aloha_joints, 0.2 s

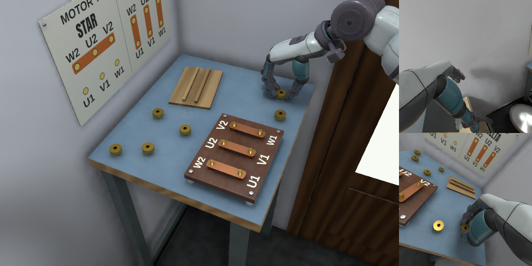R joints 18 31 15 89 32 -67 -6, 640 -585 24, 1 0 -100, 99 -14 1, 18, tips 22 39 153, 34 77 154, 9 78 154. L joints 61 19 -27 91 23 -95 26, 825 151 329, 0 0 -100, -100 0 0, 119, tips 21 13 152, 30 -130 154, 6 -130 154. Torso joints 554. Base. Camera 518 105 570, 33 -62 -71, -90 -43 -4
[1.063, 0.333, -0.467, 1.596, 0.402, -1.663, 0.450, 1.00, 0.021, 0.013, 0.152, 0.030, -0.130, 0.154, 0.006, -0.130, 0.154, 0.307, 0.538, 0.270, 1.552, 0.558, -1.167, -0.111, 0.15, 0.022, 0.039, 0.153, 0.034, 0.077, 0.154, 0.009, 0.078, 0.154, 0.554, 0.000, 0.000, 0.000]

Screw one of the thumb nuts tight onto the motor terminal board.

[1.063, 0.333, -0.467, 1.596, 0.402, -1.663, 0.450, 1.00, 0.021, 0.013, 0.152, 0.030, -0.130, 0.154, 0.006, -0.130, 0.154, 0.309, 0.540, 0.270, 1.554, 0.559, -1.172, -0.110, 0.03, 0.022, 0.048, 0.150, 0.033, 0.073, 0.153, 0.009, 0.074, 0.153, 0.554, 0.000, 0.000, 0.000]
